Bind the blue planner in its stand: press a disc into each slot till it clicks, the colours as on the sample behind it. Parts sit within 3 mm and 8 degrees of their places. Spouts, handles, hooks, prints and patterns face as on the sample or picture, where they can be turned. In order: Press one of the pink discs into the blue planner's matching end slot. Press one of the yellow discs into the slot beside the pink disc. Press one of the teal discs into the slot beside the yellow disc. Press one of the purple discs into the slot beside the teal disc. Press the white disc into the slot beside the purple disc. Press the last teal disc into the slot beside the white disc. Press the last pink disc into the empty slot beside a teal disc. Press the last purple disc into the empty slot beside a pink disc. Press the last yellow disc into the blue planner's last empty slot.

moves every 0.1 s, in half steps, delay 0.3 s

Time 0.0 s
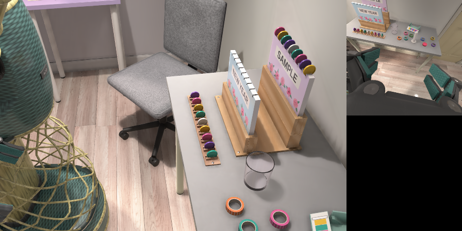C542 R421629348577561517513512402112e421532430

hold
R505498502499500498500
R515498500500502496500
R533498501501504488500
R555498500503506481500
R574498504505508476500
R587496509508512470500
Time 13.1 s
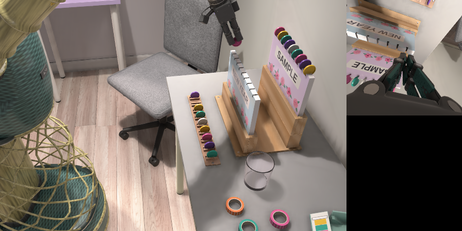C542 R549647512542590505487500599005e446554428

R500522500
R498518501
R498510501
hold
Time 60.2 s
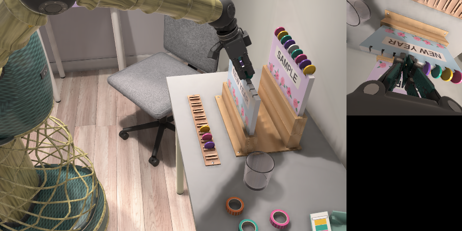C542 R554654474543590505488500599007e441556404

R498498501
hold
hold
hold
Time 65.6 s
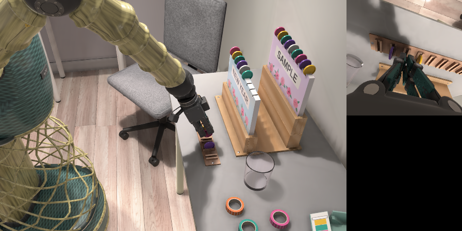C542 R524699458539592505487500599005e439555402

R533400514501500497500e471484476
R533398514e473486479
R533398514e477488484
R535396515499500498500e480488489
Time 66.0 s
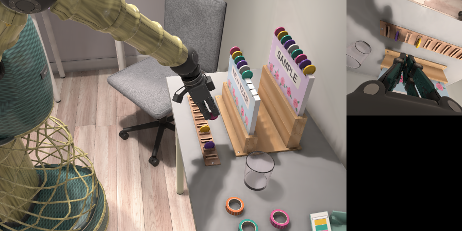C542 R529678460540591505487500599005e432551395

R537400514501500497500e487490495
R549412515501500497500
R563424518
R569456517499500498500
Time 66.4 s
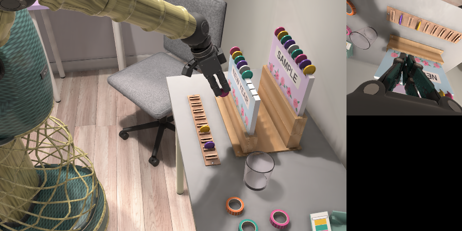C542 R536656462541591505487500599005e427548393

R566482514
R549496511
R531502506e517510519
R514502502
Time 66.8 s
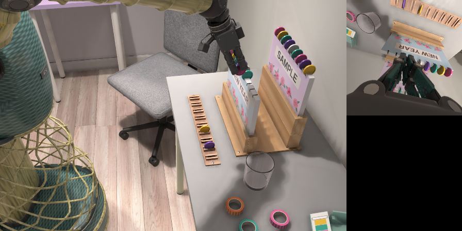C542 R549642466542591505487500599005e433552396

hold
hold
hold
hold
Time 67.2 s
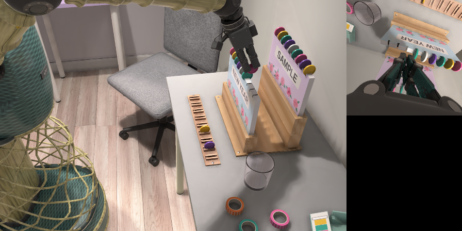C542 R555642467542590505487500599005e436553399

R501516502
R498530501
R498538501
R498534501
R498530501
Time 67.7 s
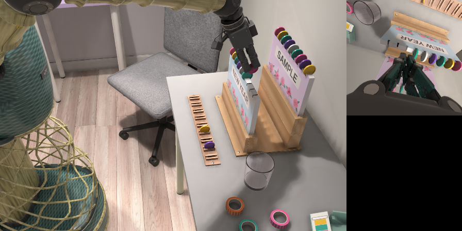C542 R555644467542590505487500599005e437554399

R500526500
R500524500
R500522500e505500506
R501520502
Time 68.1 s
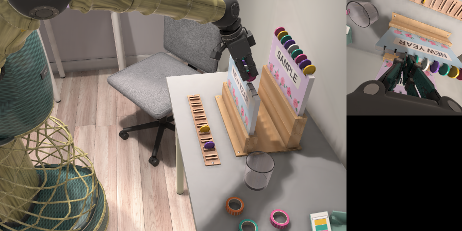C542 R555652467543590505487500599005e439556399

R501528502
R503538503
R505546502
R505548502
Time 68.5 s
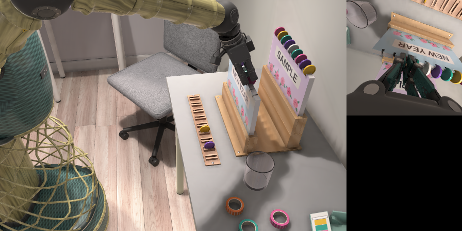C542 R555654467544590505487500599005e439556400

hold
hold
R504534500
R503522501
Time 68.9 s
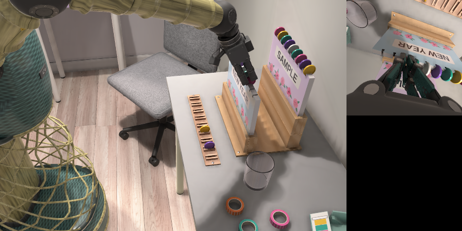C542 R555654467545589505487500599005e439556400

R503514501
R501508502500500504510
R501506502499500503507
R501504502
hold
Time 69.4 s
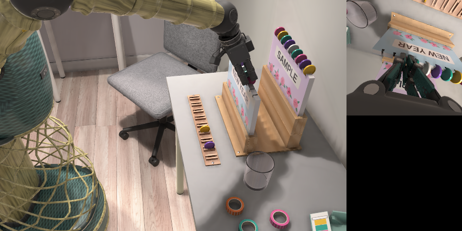C542 R555654467544590505487500599005e439557399

hold
hold
hold
hold
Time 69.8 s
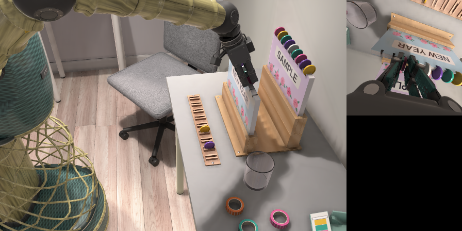C542 R555655467543590505487500599013e440557400

R493486499
R484472498e481484493
R467460495e467472486
R451460489e457468478
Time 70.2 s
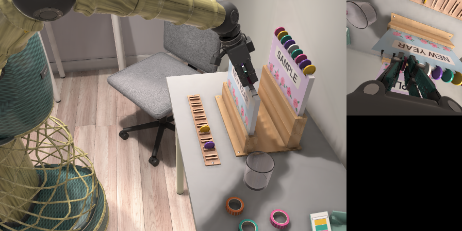C542 R555655467543590505487500599013e439556399

R431478478e448466466
R421508470501500502508e446472463
R432544467e466488469
R455572468499500503500e490504478
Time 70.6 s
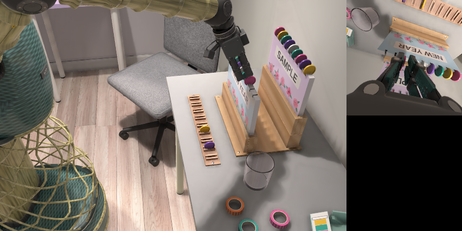C542 R546647465543590505487500599013e430549394

R468588468500500504500e507512486
R473592468e511516491
R470590467499500503500e515516493
R471588469499500503500e516516497
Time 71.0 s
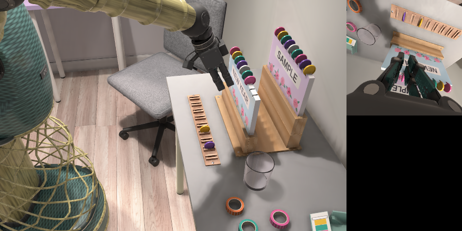C542 R533658458542590505487500599013e426549389

R474586472e520516504
R479586477499500503500e524518509
R486572484e526516515
R491560491e525514517
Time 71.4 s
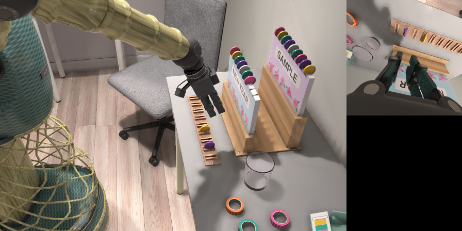C542 R527678451541591505487500599021e429552389

R495542498e520510515
R498526501e514508511
R500512500e505502506
R500502500e501500502
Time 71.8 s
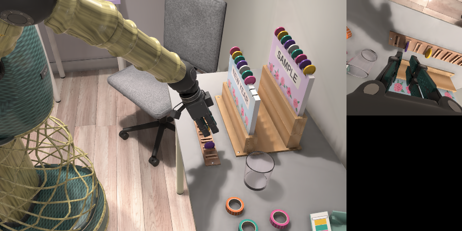C542 R525693448540592505487500599021e435556392

Re499500498
hold
hold
R501516502e509504509
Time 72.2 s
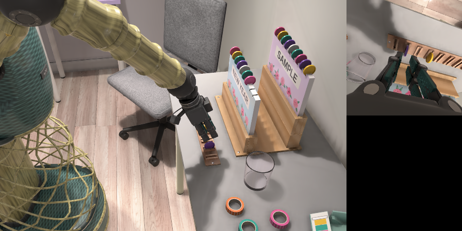C542 R525695447540592505487500599021e436556393

R501532502e519510518
R501544502e525514522
R500548500e527518521
R497540499e521516517
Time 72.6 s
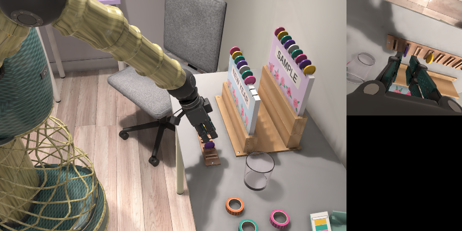C542 R525699448540592505487500599021e438557395

R498528501e515512513
R499514503e510506507
R500506500e503502503
hold
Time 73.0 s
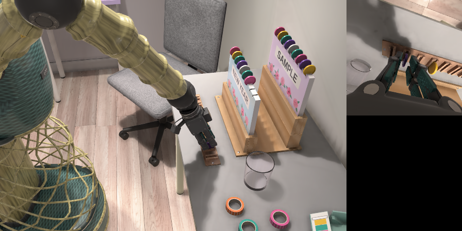C542 R525707448540592505487500599021e442561398

hold
R500498500501500502479
hold
R500500500500500500500
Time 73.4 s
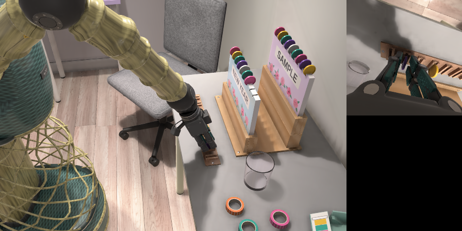C542 R525708448540592505487500599021e443561399

hold
hold
hold
R501482502
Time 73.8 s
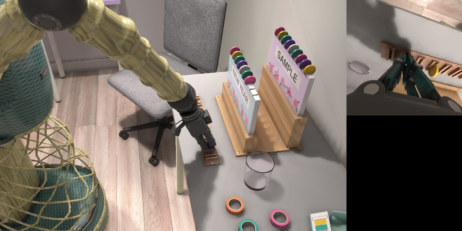C542 R525708448539592505487500599005e443561398

R501462502
R501440502
R502426504
R511416506
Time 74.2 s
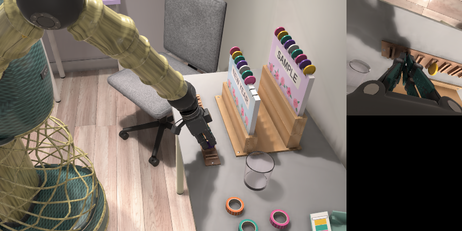C542 R525704448539592505487500599005e441559397

R520410511499500498500
R529404516e469480479
R532400518501500497500e473482484
R532398518e476484485
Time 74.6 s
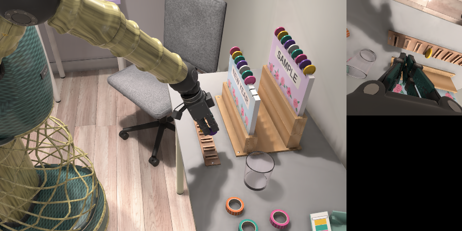C542 R527686449540592505487500599005e433554391

R533398516501500497500e478486490
R534396518e480488496
R535400519499500498500e487490501
R548410520e502494510
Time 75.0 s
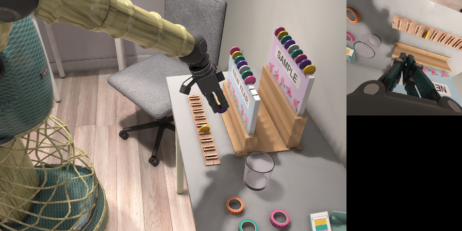C542 R534664452541591505487500599005e427551388

R562424521501500497500
R569454522501500497500
R565482517
R551498512
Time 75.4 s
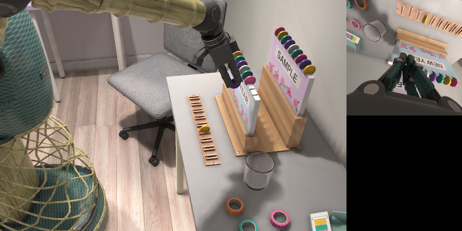C542 R544644457542591506487500599005e427550389

R532502508
R514502502
hold
hold
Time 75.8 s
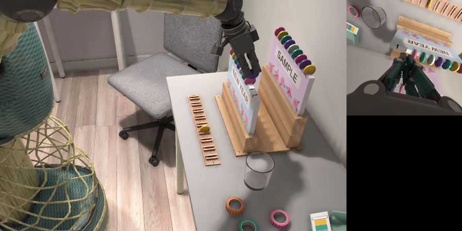C542 R555642459542591506487500599005e434554393

hold
hold
R498514501e501498508
R498530501
R498538501
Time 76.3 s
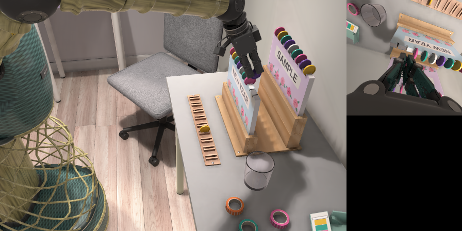C542 R556642459543590506487500599005e435555393

R498538501
R498532501
R498526501
R500522500
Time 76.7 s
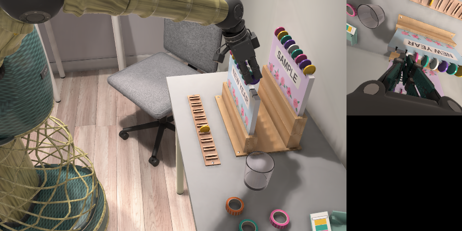C542 R556650459542590506487500599005e436556394

R500520500
R501522502
R503530501e509504509
R504540500
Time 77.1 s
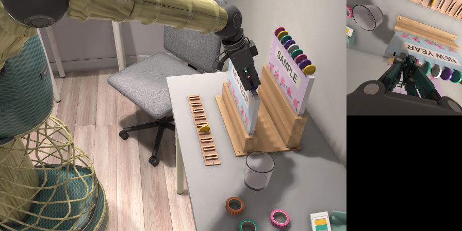C542 R556654459543590506487500599005e438557394

R505548502
R504550500
hold
hold
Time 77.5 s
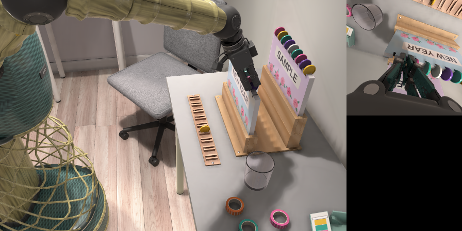C542 R556654459544590506487500599005e438557395

R503534501
R502520499
R503512501
R500506500499500503510
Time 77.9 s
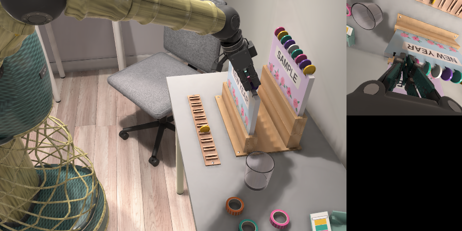C542 R556654459545589506487500599005e438557395

R498506501499500503507
hold
hold
hold
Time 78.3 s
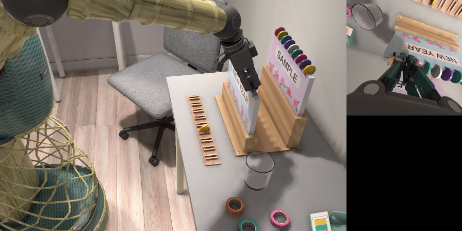C542 R556655459543590506487500599014e438557395

hold
hold
hold
R494486501
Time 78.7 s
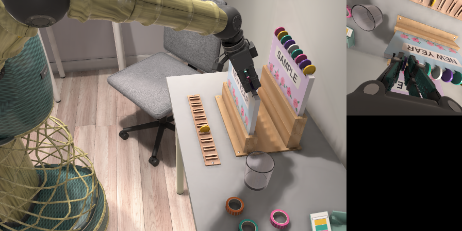C542 R556655459543590505487500599013e438557395

R484472498
R466460498e467472491
R449460499e458464488
R430478501e451462485
R418506504500500500508e454466486
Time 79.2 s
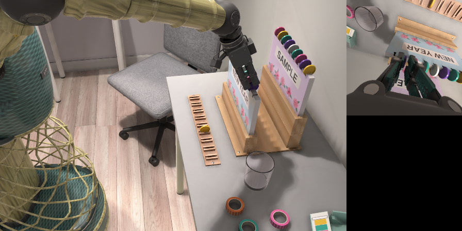C542 R552650459543590506487500599013e434554393

R428544510499500503500e476480500
R446572517e502494514
R461590522500500504500e519502527
R465592520e524504533
